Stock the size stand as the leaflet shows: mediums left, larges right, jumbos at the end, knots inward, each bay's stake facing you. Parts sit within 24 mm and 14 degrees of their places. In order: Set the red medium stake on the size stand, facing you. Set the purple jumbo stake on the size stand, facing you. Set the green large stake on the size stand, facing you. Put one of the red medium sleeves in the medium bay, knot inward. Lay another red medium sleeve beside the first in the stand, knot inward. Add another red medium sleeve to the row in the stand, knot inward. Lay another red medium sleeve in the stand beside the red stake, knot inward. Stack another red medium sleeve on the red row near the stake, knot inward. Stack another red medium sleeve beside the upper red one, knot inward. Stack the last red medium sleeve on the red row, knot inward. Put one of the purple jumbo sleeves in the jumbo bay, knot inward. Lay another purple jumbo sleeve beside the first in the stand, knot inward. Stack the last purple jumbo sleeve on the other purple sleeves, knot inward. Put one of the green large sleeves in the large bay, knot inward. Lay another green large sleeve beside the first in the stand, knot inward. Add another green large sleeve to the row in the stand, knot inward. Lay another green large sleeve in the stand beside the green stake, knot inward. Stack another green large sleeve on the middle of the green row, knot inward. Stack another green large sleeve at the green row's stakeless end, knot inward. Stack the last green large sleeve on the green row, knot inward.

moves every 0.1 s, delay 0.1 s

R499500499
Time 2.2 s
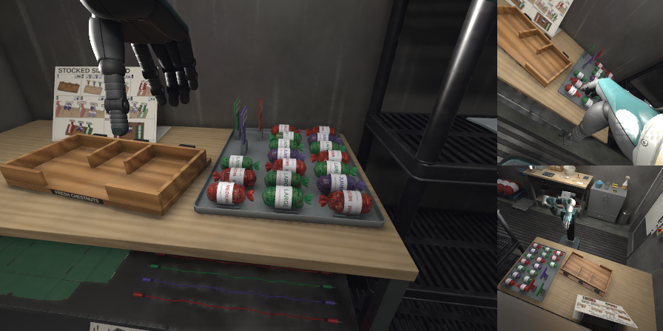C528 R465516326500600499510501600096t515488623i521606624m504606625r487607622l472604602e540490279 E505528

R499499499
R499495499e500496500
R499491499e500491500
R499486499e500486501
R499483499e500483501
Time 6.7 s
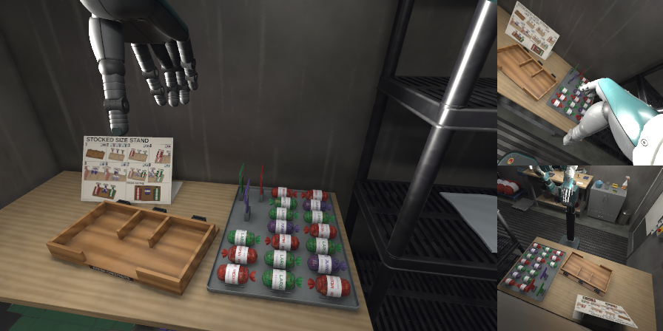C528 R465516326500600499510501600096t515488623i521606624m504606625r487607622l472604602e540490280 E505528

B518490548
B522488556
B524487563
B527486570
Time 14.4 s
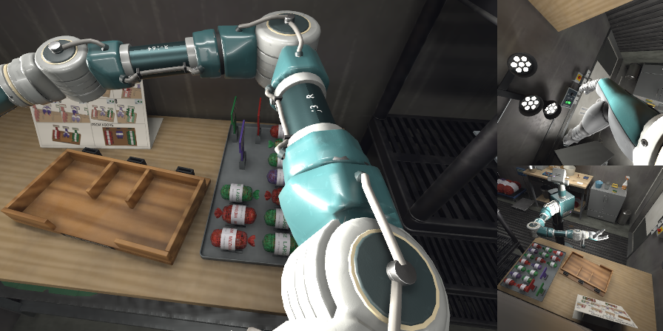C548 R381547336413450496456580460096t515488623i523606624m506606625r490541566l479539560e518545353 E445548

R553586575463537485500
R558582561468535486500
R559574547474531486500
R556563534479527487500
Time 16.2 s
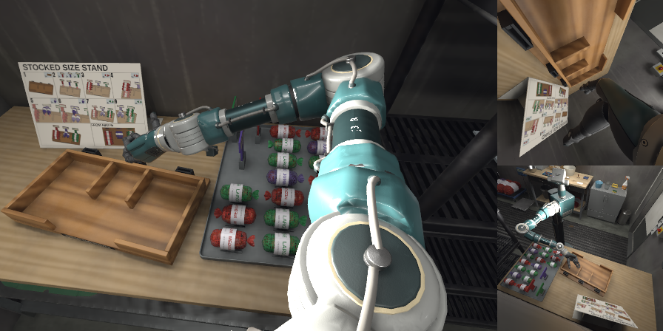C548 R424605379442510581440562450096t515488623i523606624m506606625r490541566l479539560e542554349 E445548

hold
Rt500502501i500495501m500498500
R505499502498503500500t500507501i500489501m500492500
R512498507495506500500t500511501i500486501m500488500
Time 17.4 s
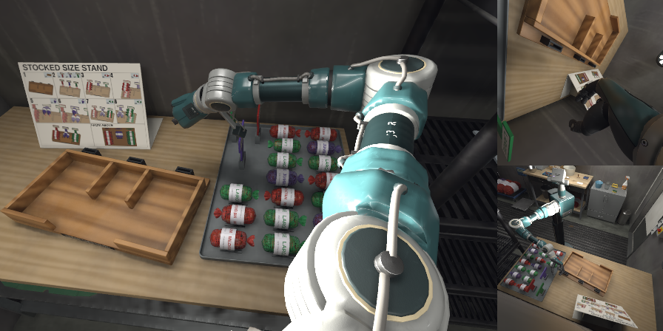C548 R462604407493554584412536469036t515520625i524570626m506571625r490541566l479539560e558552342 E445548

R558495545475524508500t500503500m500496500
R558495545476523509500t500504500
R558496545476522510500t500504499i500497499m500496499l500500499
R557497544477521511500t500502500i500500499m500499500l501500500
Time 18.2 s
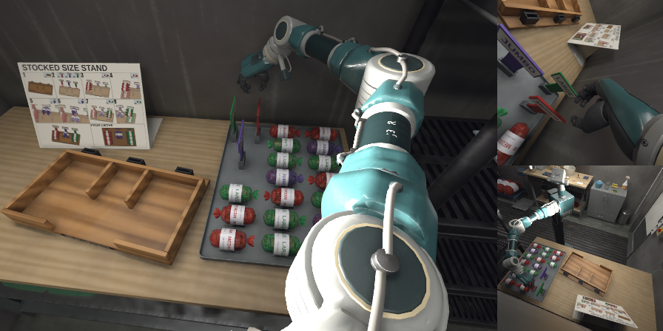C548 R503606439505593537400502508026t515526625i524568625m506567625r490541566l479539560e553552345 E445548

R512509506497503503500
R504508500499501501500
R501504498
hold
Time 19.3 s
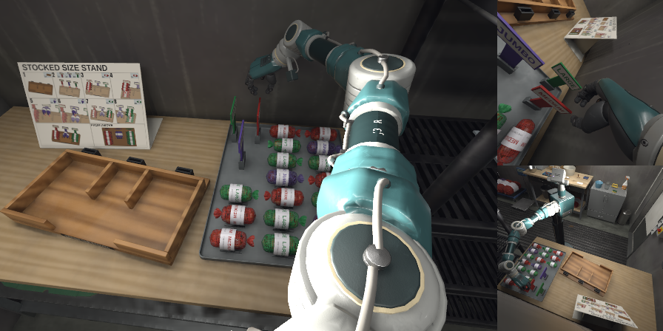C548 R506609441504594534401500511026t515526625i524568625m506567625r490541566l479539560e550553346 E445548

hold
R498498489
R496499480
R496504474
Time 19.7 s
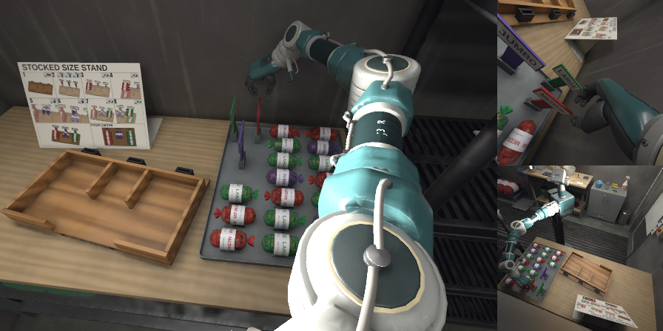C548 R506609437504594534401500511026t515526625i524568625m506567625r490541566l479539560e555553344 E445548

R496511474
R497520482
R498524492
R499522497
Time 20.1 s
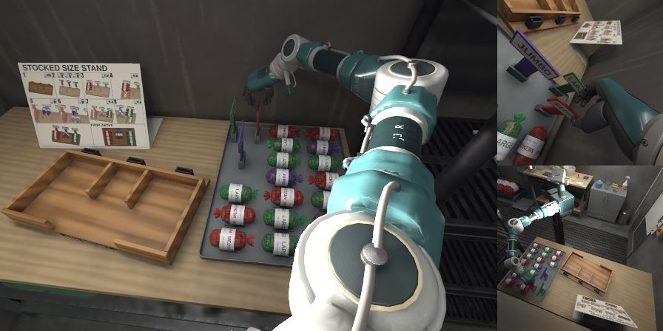C548 R504617431504594534401500511026t515526625i524568625m506567625r490541566l479539560e559553342 E445548

R500516498t500504500i500497500m500497500
R501508498t500506500i500495500m500495500
R501503497t500506500i500495500m500495500
Rt500505500i500495500m500495500
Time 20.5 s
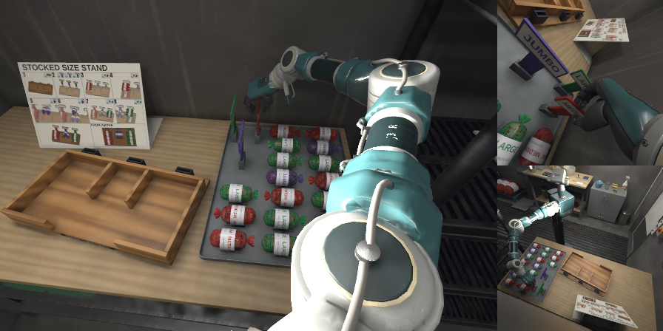C548 R504622431504594534401500511017t515531625i524563625m506562625r490541566l479539560e558554342 E445548

Rt500505500i500495500m500495500
Rt500505500i500494500m500495500
Rt500505500i500494500m500495500
Rt500505500i500494500m500495500
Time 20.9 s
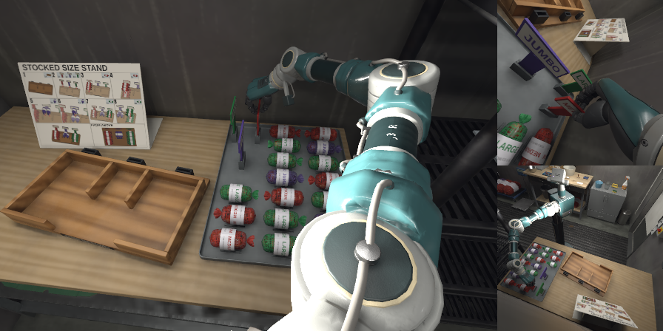C548 R504622431504594534401500511005t515537625i524557626m506557626r490541566l479539560e558554342 E445548

Rt500502500i500494500m500494500
R500499498t500506498i499497499m500498499
Rt501515494i498494497m500495496r500500498l500500498
Rt502523490i497491495m499492494r500500497
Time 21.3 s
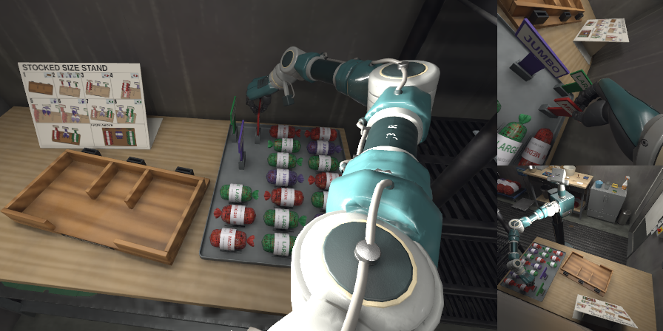C548 R504622431504594534401500511002t515538625i524555626m506555626r490541565l479539559e558554342 E445548

Ri497490495m499491494r500500497l500500497
Ri497489495m499490495r500500497
Rr500500497l501501498
R500497498r500500497l501501498
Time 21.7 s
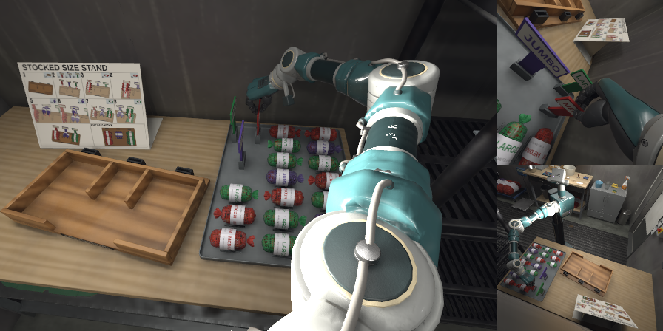C548 R504622431504594534401500511001t515539624i523555625m506555625r490540562l479540556e558554342 E445548

R500493498t503520492r500500497l500501498
R500486498
R499476498500501500500r500501497l500500498
R497467497500504500500
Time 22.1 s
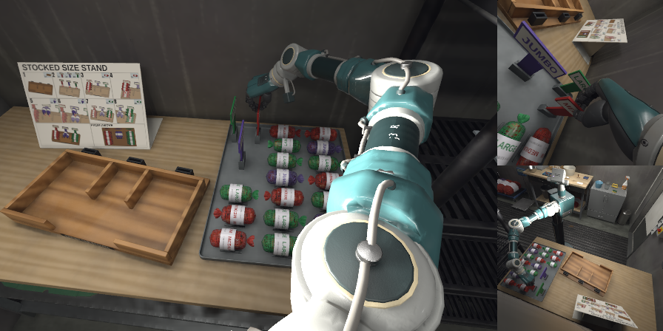C548 R504617431504594534401500511001t515539624i523555625m506555625r490541559l479541554e559553341 E445548

R492458495500509500500l500501498
R486452493500515500500
R480451490501522500500r499501499l500501499
R474452489501528501500
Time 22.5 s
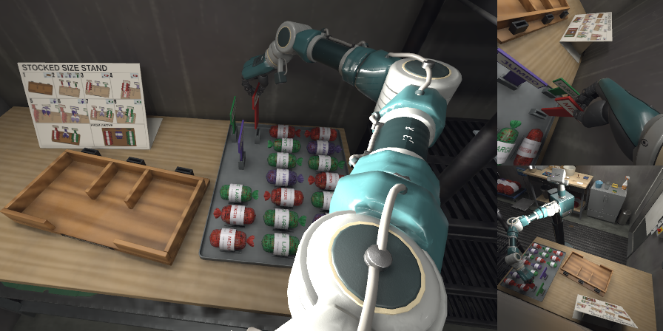C548 R499599429510594533405500530001t515539624i523555625m506555625r490542557l478542552e563552339 E445548

R469456487501533501500
R464461486501535501500
R458469484502536501500
R453477482502537501500
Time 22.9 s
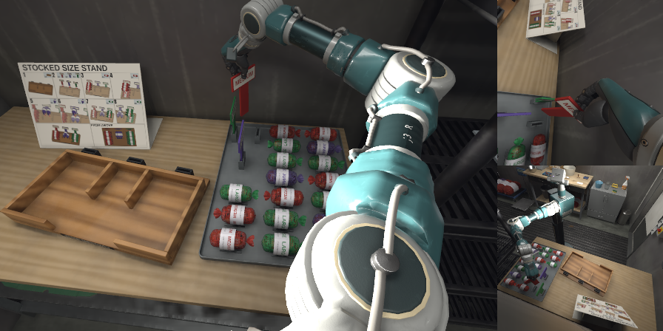C548 R486584423522594525428498569001t515539624i523555625m506555625r490542556l478542552e556551343 E445548

R447486479502536501500e447491521
R443494477502535500500e436489521
R440502476502533500500
R440509475501531500500
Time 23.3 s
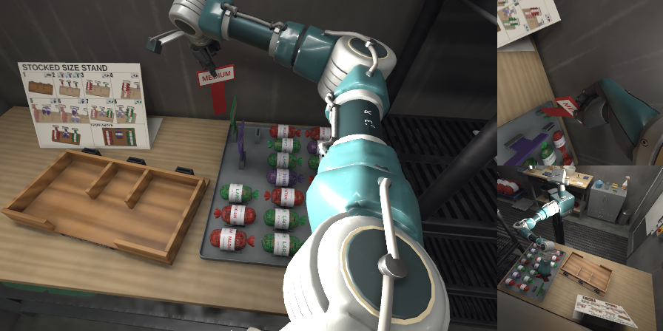C548 R464581415531594514469496595001t515539624i523555625m506555625r490542556l478542552e533547351 E445548

R442518475501528500500
R445524476501526500500
R450531478502523500500
R455533480502519500500e435511488
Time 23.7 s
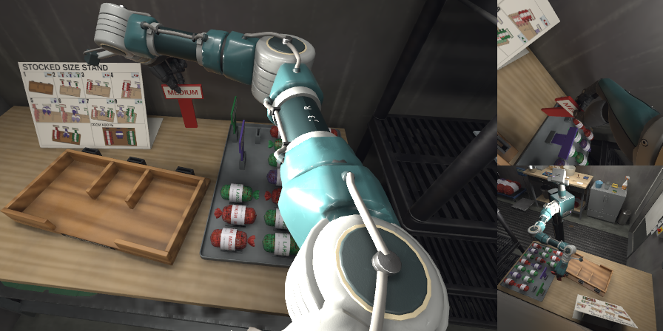C548 R442590406535594502506496600001t515539624i523555625m506555625r490542556l478542552e503549352 E445548

R464530484501515500500
R473524487501511500500
R484517491500507500500
R493511495500504501500
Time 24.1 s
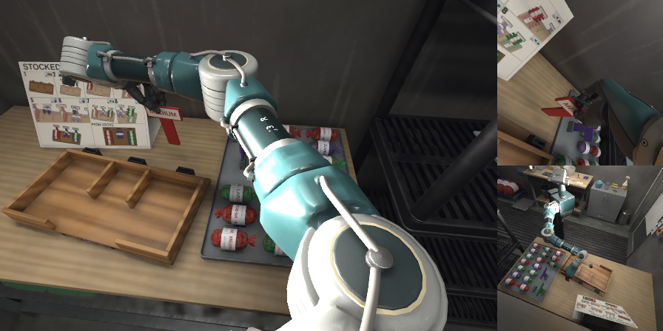C548 R430601401535594497522495597001t515539624i523555625m506555625r490542556l478542552e487553347 E445548

R498504498
R500501498
R500499498
hold
hold
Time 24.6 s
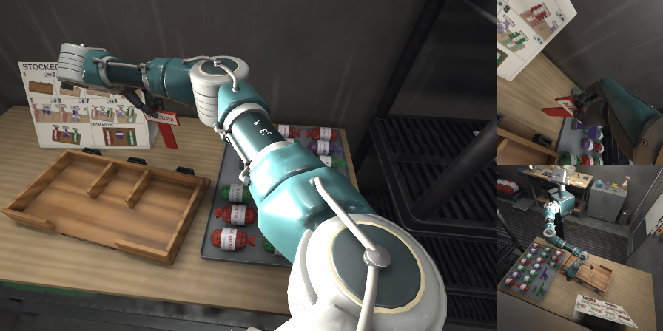C548 R429603400534594496524495597001t515539624i523555625m506555625r490542556l478542552e485554347 E445548

hold
R501499499
hold
R501499499
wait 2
B502501500
B507504500
B515508499
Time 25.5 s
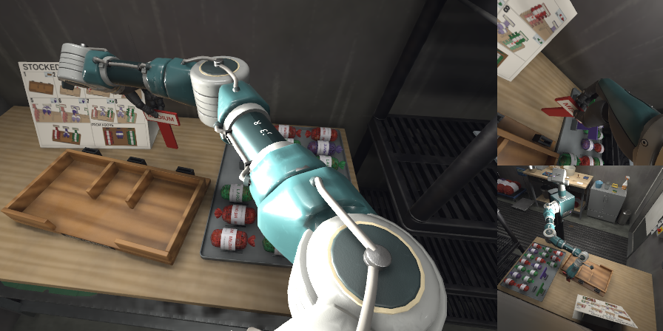C548 R429603401534594496524495597001t515539624i523555625m506555625r490542556l478542552e484554347 E445548

Rt502520492r500501499l500500499 B524513499
B533518499
B539522499
B544524498
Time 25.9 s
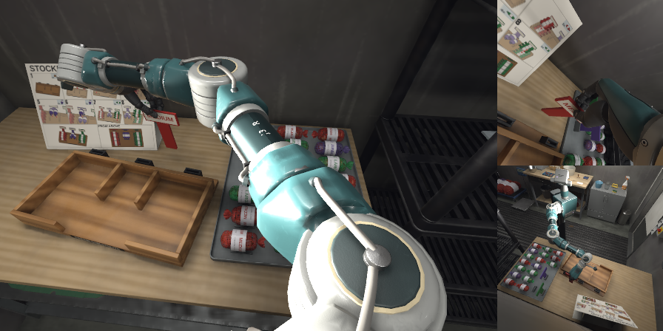C548 R428603401534594496524495597001t515539624i523555625m506555625r490543556l478542551e481554347 E445548

B548525498
B550526497
B551527497
B550527498
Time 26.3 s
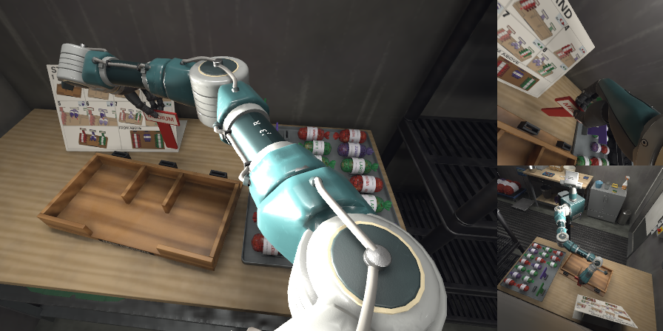C548 R429603401534594496524495597001t515539624i523555625m506555625r490543556l478542551e482554347 E445548

B548526498
B545525499
B540522498
B534518499
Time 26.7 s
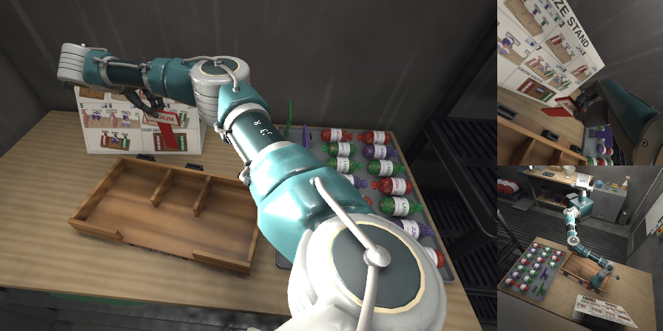C548 R430603401534594496524495597001t515539624i523555625m506555625r490543556l478542551e484554347 E445548

B526514499
B518510499
B510506499
hold
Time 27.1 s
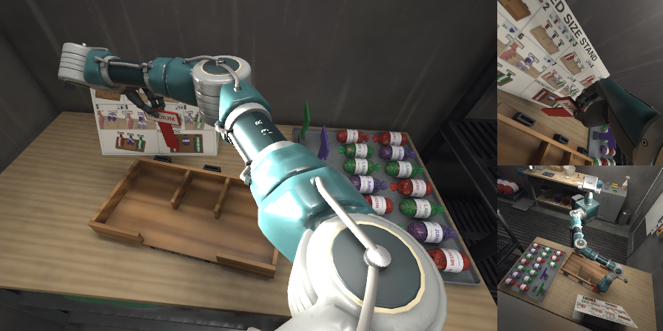C548 R430603401534594496524495597001t515539624i523555625m506555625r490543556l478542551e487554347 E445548

hold
hold
hold
hold
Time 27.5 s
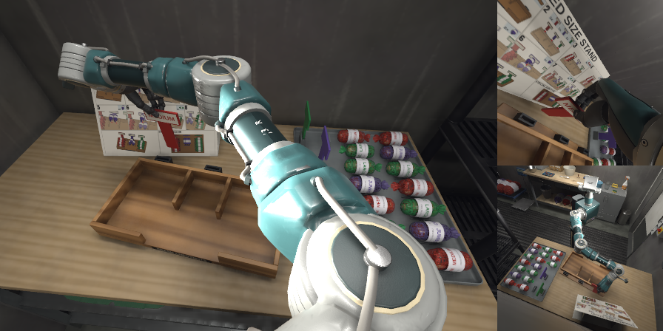C548 R429602401534594496524495597001t515539624i523555625m506555625r490543556l478542551e485554347 E445548

hold
hold
hold
R498500496
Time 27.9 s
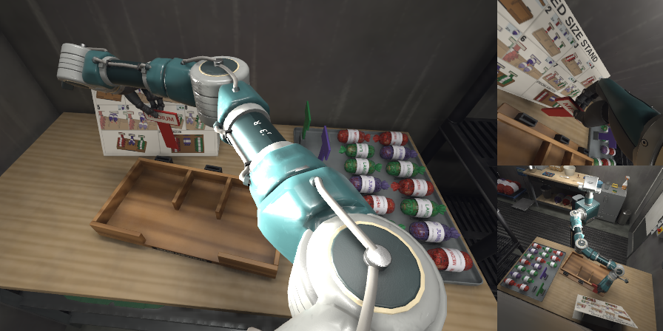C548 R429603401534594496524495597001t515539624i523555625m506555625r490543556l478542551e485554347 E445548

R495502494499500500500
R491504491
R489505490498499501500
R488506488498499501500
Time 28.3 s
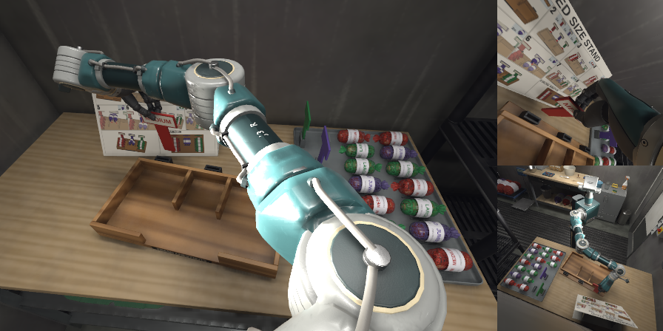C548 R426604398534594495523497597001t515539624i523555625m506555625r490543556l478542551e482555345 E445548

R489505488498499501500
R491504490
R493503493499500500500
R497502496
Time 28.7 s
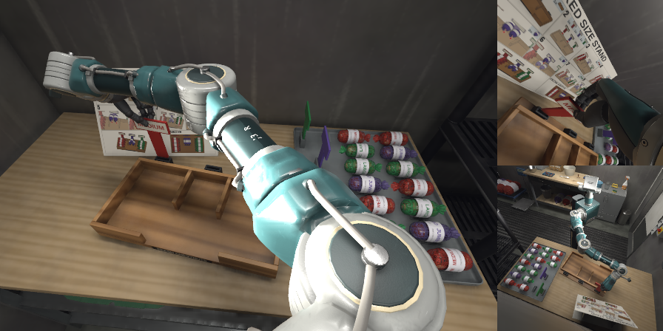C548 R422607395533594493523499597001t515539624i523555625m506555625r490543556l478542551e479556344 E445548

R499500497
hold
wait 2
R501500498
R501501499
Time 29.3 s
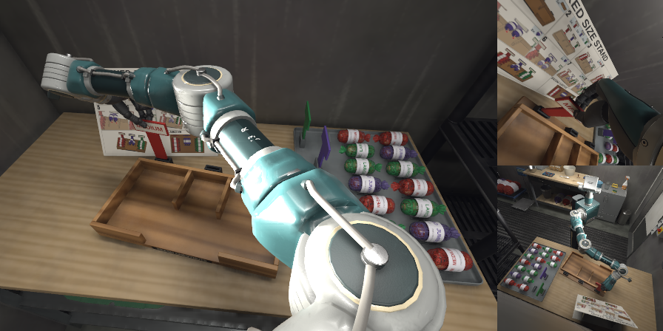C548 R421607395533594492523500597001t515539624i523555625m506555625r490543556l478542551e479557343 E445548

R502504499
R501505499
R501506498
R500505498
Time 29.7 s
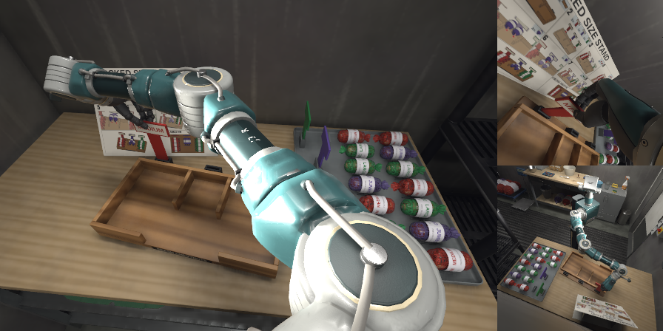C548 R422609395533594492523500597001t515539624i523555625m506555625r490543556l478542551e479558343 E445548

R501504497
R501501498
hold
hold
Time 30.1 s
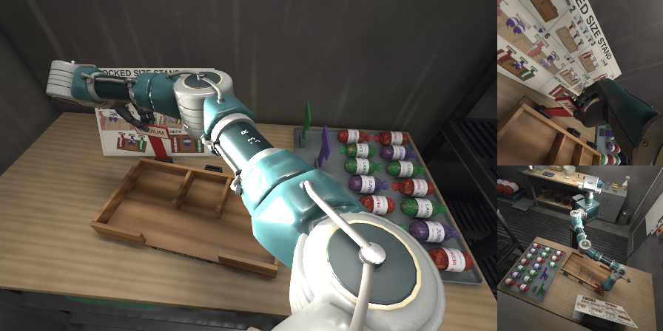C548 R422610395533594492523500597001t515539624i523555625m506555625r490543556l478542551e479558343 E445548

hold
R500503498
R500507498
R501511498
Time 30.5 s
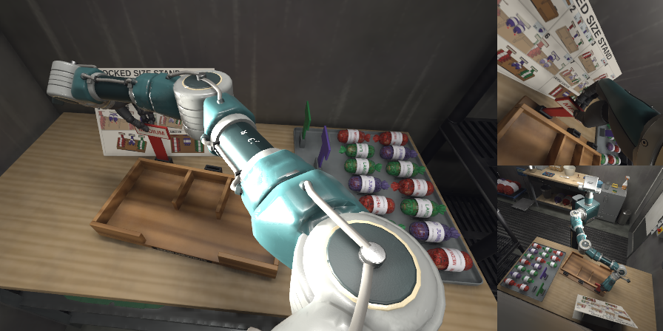C548 R422612395533594492523500597001t515539624i523555625m506555625r490543556l478542551e478559343 E445548

R501512498
R501512498
R501510498t501514495i499492497m500493497
R501507498t500505499i500497499m500498499
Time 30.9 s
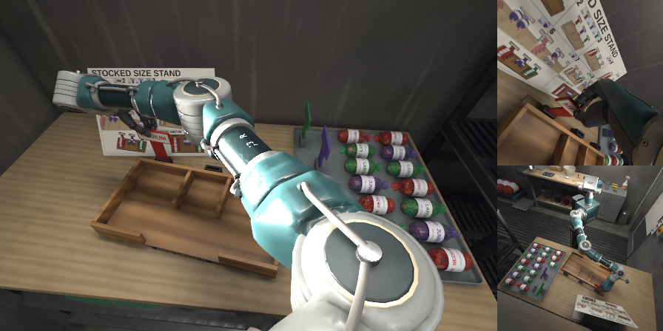C548 R422617395533594492523500597001t515539624i523555625m506555625r490543556l478542551e478562343 E445548

R500503499t500499500i500501500m500501500
Ri499502500
R501500498t500499500i499502500m500502500
R501500498t500498500i500502500m500502500
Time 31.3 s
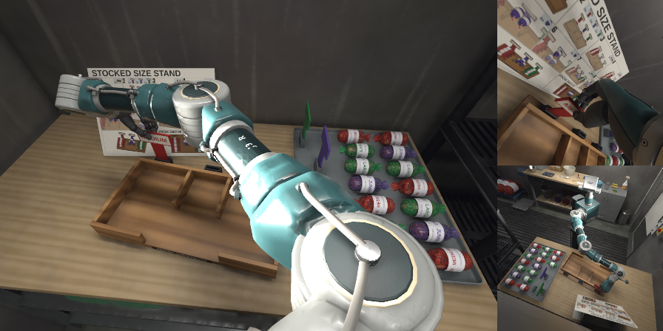C548 R422618395533594492523500597005t514537624i523557625m506557625r490543556l478542551e478562343 E445548

Rt500494500i500505500m500506500r500499501l500499501
Rt501490500i500510500m500510500r500499502
Rr500500505l501498505
Ri501505500r500499504l501499504
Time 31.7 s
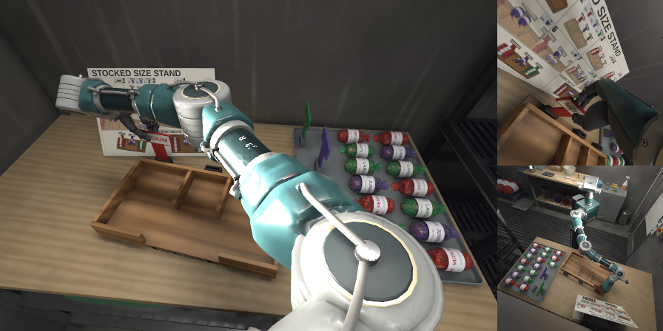C548 R422618395533594492523500597023t515528624i523566625m506566625r490542558l478540553e478562343 E445548

Rt500498500r500498507l501499506
Rr500499505
Rr500500504l501499503
R499495498r500500502
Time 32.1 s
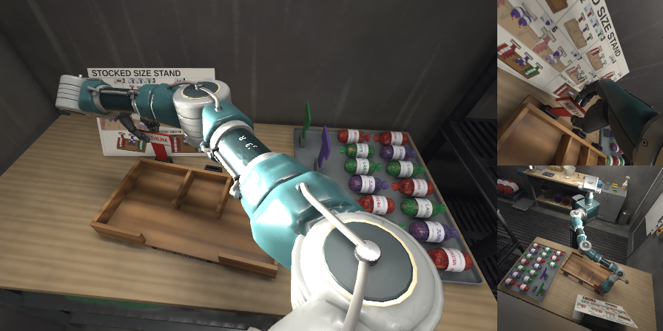C548 R422618395533594492523500597026t515526624i524567625m506567625r490541565l479539559e478562343 E445548

R498489499
R499481499500498500500
R504475499500496500500e508485506
R514470500501493501500e525482514
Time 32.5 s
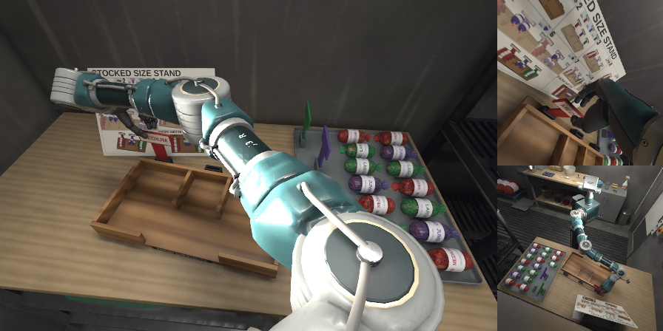C548 R422612395533594493520500598026t515526624i524567625m506567625r490540566l479539559e479559344 E445548

R526466500501489502500e545483520
R541469500500485503500
R554476500499481504500
R563484499499478505500
